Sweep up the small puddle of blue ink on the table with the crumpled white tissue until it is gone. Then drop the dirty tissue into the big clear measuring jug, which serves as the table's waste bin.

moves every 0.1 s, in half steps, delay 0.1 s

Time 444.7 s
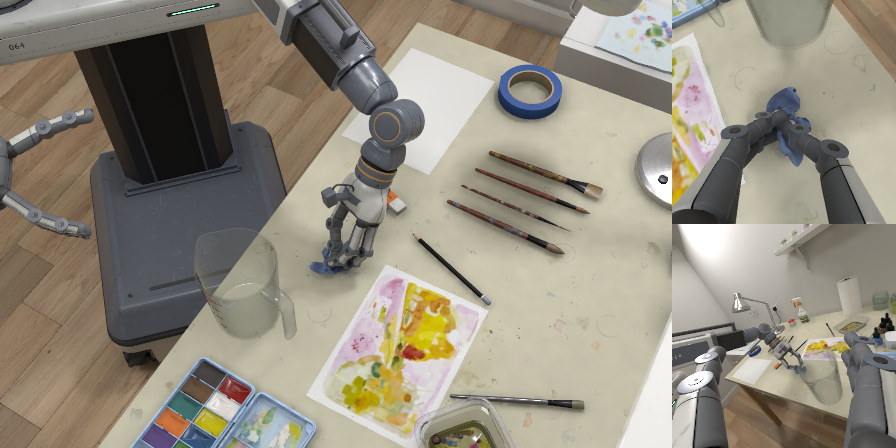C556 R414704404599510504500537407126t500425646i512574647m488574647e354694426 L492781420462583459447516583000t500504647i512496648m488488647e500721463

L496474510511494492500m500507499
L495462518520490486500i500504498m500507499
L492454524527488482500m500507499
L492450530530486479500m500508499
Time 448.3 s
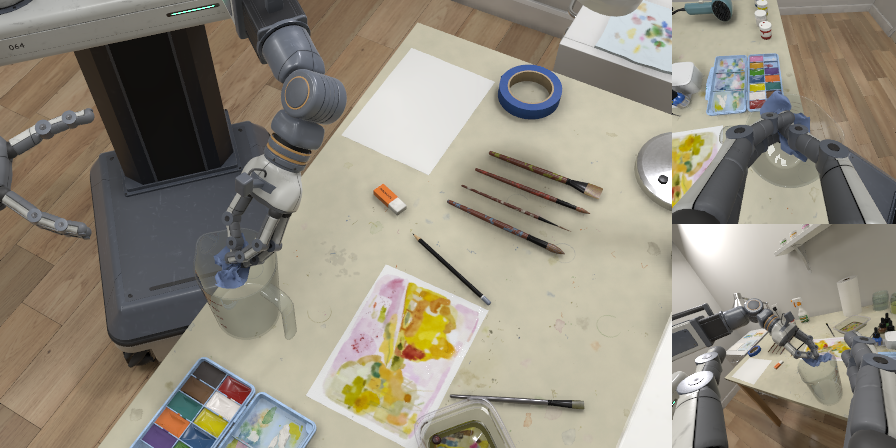C556 R414704404599510504500537407126t500425646i512574647m488574647e354694426 L459744398454571446424500565000t500502645i512503645m488492648e477697453

Lt500497494i500494498m500503495
Lt500524500i500470502m500480499
L500498500t500531501i500465502m500473500
Lt500532502m500470501
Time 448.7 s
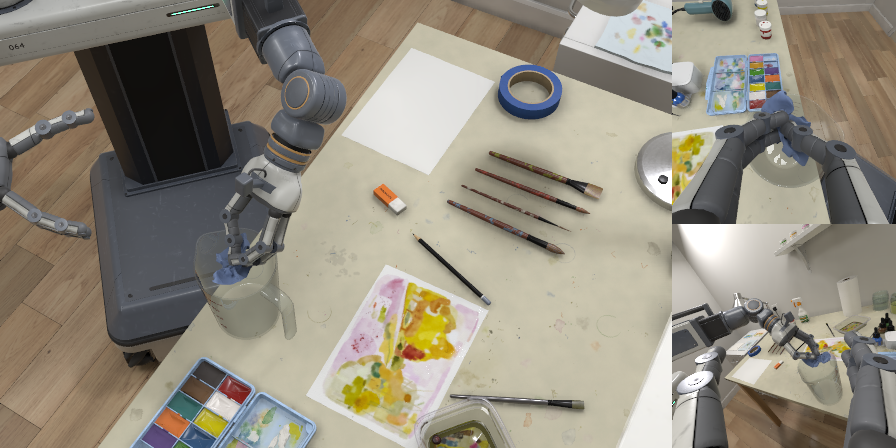C556 R414704404599510504500537407126t500425646i512574647m488574647e354695426 L459744398454571446424500565007t500511644i512490646m488486646e477697453

Lt500519500i500482500m500484500
hold
Lt500503500
hold
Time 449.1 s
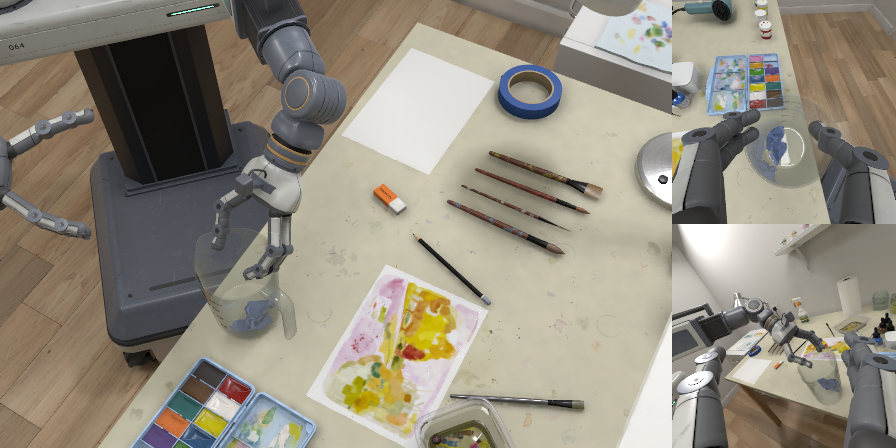C556 R414704404599510504500537407126t500425646i512574647m488574647e354695426 L459744397454571446424500565055t500537645i512466647m488464647e477697453

hold
hold
hold
hold
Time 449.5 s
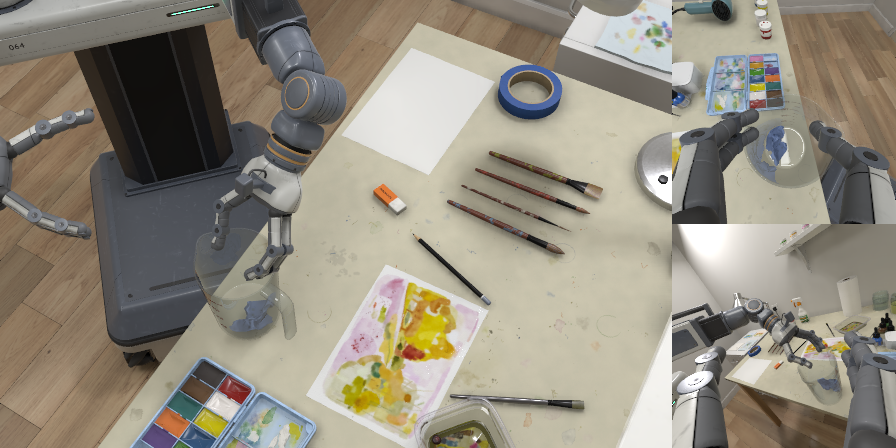C556 R414704404599510504500537407126t500425646i512574647m488574647e354695426 L459744397454571446424500565056t500537645i512465647m488464647e477697453

hold
L501498501
hold
L503488503
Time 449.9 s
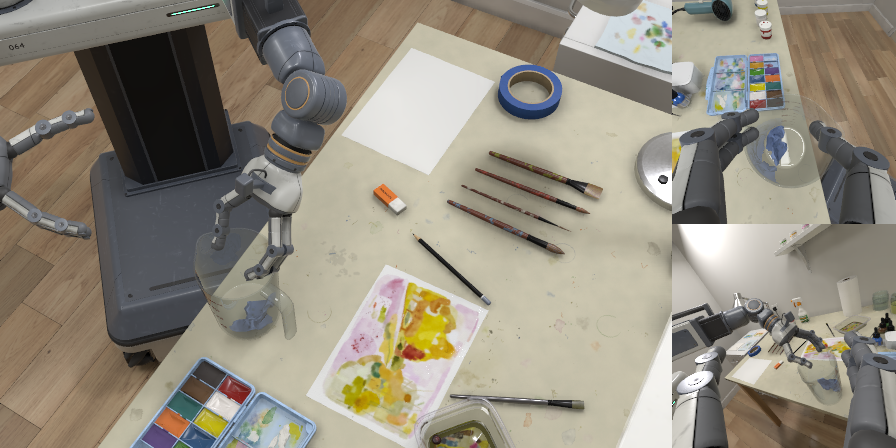C556 R414704404599510504500537407126t500425646i512574647m488574647e354695426 L459744397454571446424500565056t500537645i512465647m488464647e477697453

L504474507
L518458522
L537448545
L551448562
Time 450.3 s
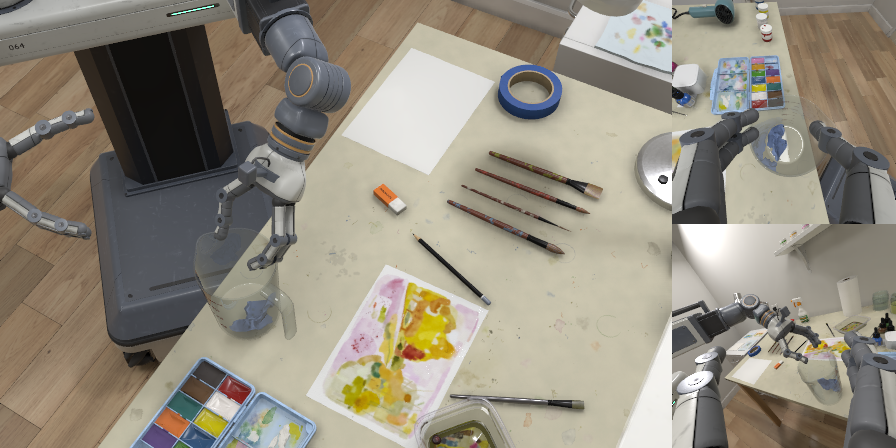C556 R414704404599510504501537407126t500425646i512574647m488574647e354695426 L462738400454571446424500565056t500537645i512465647m488464647e478693454

L554456565
L544470555
L532480539
L518488522
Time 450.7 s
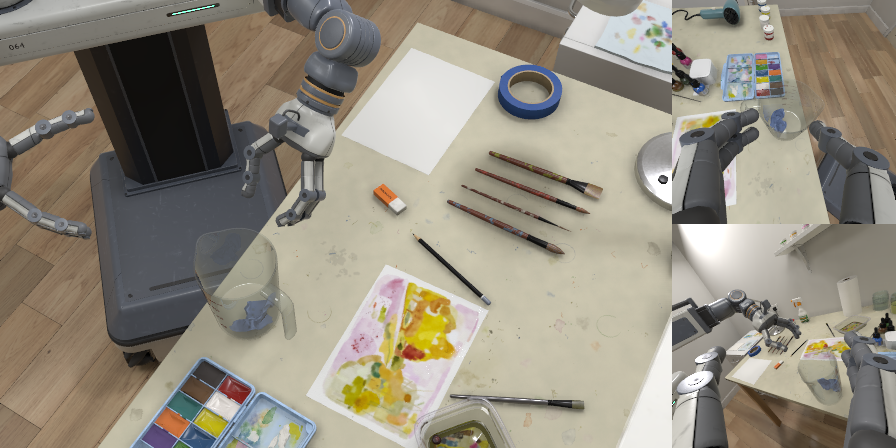C556 R414704404599510504500537407126t500425646i512574647m488574647e354695426 L471731412454571446424501565056t500537645i512465647m488464647e485687465

L508494509
hold
hold
L499498501
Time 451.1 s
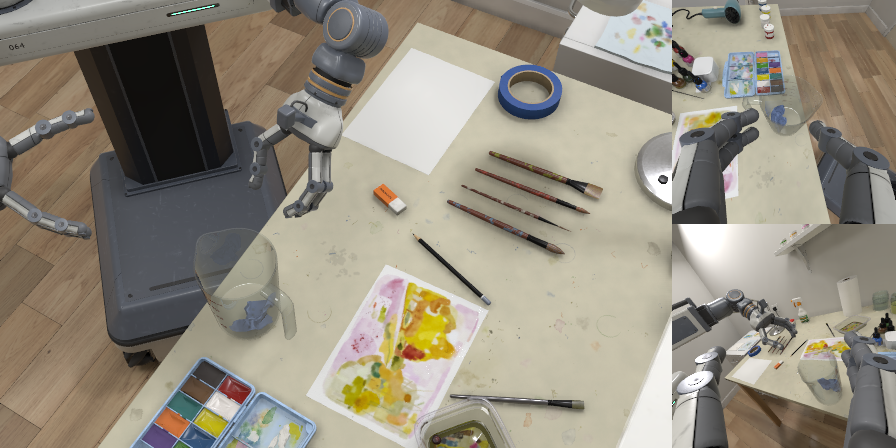C556 R414704404599510504500537407126t500425646i512574647m488574647e354695426 L473730413454571446424500565056t500537645i512465647m488464647e487686467

hold
hold
hold
hold
